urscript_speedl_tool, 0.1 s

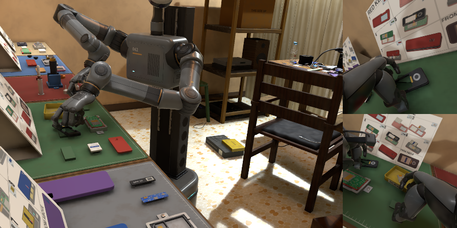R -342 404 1227, 20 94 -28, -89 6 -46, 23, tips 17 20 107, 26 73 109, 6 44 75, -13 40 66. L -326 430 983, -14 99 -10, 48 15 86, 30, tips 17 -14 108, 27 -78 109, 6 -44 75, -13 -41 66. Base. Camera 450, 2 34 94, 100 -6 0

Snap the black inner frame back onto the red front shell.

speedl(in_tool([0.000, 0.000, 0.000, 0.00, 0.00, 0.00]), a=5) # right
rq_move(194) # right
set_thumb([0.000, 0.000, 0.000]) # right
set_index([0.000, 0.000, 0.000]) # right
set_middle([0.000, 0.000, 0.000]) # right
set_ring([0.000, 0.000, 0.000]) # right
speedl(in_tool([0.002, 0.006, 0.047, -0.04, 0.01, -0.01]), a=5) # left
rq_move(176) # left
set_thumb([0.000, 0.000, 0.000]) # left
set_index([0.000, 0.000, 0.000]) # left
set_middle([0.000, 0.000, 0.000]) # left
set_ring([0.000, 0.000, 0.000]) # left
set_base([0.000, 0.000, 0.00])
